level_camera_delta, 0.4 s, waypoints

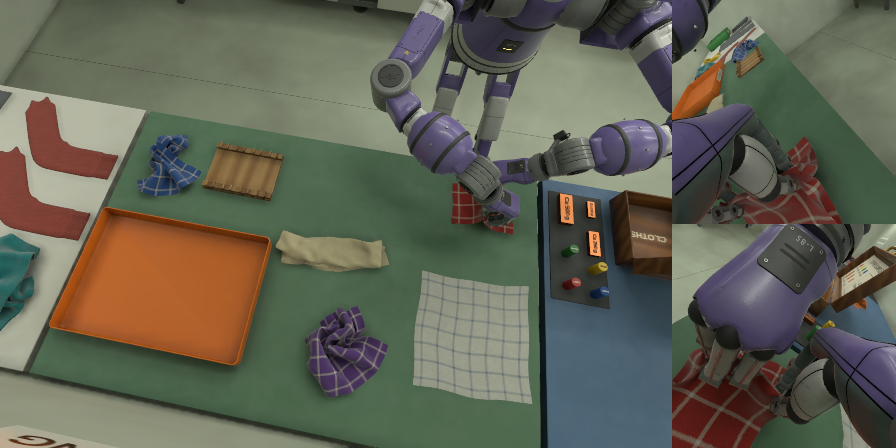R 421 895 398, 0 100 1, 99 1 -15, 0, tips 16 36 125, 21 52 126, 4 50 126, -12 47 122. L 434 895 482, -1 100 0, 99 1 -16, 1, tips 13 -34 125, 21 -48 125, 4 -51 125, -12 -48 122. Base. Camera 971, 2 93 38, 100 -2 0

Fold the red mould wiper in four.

R510460500500500500499t501511497i499492497m500497498r500500500 L510460500500499500499t502489497i499506498m500503499r500500500 B500500501
